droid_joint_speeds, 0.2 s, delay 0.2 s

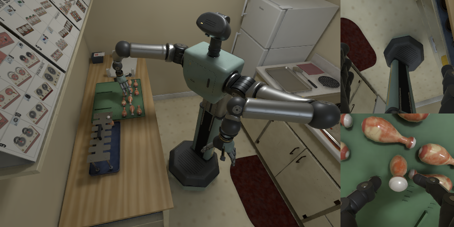R joints 103 30 122 89 50 13 68, 311 -668 98, -4 -1 -100, 14 99 -2, 45, tips 0 -33 145, 23 102 129, 0 31 147, -23 103 129. L joints 156 67 -140 138 -84 24 -90, 354 340 331, 0 0 -100, 48 -88 -1, 126, tips 0 76 145, 23 -74 147, 0 -74 147, -23 -74 147. Torso joints 869. Base. Camera 830 501 1106, -46 -50 -74, -74 67 1

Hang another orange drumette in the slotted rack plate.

[0.03, 0.04, 0.01, -0.01, -0.01, 0.03, 0.14, 0.64, 0.000, 0.000, 0.000, 0.000, 0.000, 0.000, 0.000, 0.000, 0.000, 0.000, 0.000, 0.000, 0.00, 0.00, 0.00, 0.00, 0.00, 0.00, 0.00, 0.00, 0.000, 0.000, 0.000, 0.000, 0.000, 0.000, 0.000, 0.000, 0.000, 0.000, 0.000, 0.000, 0.000, 0.000, 0.000, 0.00]
